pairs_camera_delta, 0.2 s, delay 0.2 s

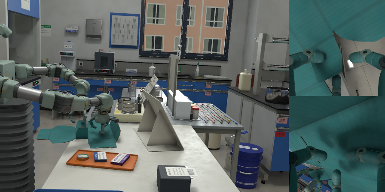R -270 202 1765, -23 74 63, -66 36 -66, 40, tips 0 -28 132, 23 13 133, -25 14 133. L -419 177 1891, -7 99 -7, -98 -9 -20, 51, tips 0 34 135, 30 -17 135, -28 -17 134. Base. Camera 1389, 5 -98 -17

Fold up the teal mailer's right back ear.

R: position x=-3 y=+21 z=+4 rotation rx=+2.6 ry=-0.9 rz=+1.3 grip=+18 thumb thumb_x=+0 thumb_y=+0 thumb_z=+0 index index_x=+27 index_y=+6 index_z=+6 middle middle_x=+0 middle_y=+0 middle_z=+0 | L: position x=+5 y=+6 z=-29 rotation rx=+3.9 ry=-0.1 rz=+1.6 grip=+1 thumb thumb_x=+0 thumb_y=+0 thumb_z=+0 index index_x=+0 index_y=+0 index_z=+0 middle middle_x=-2 middle_y=+0 middle_z=+0 | base forward=+0 left=+0 turn_left=+0.0
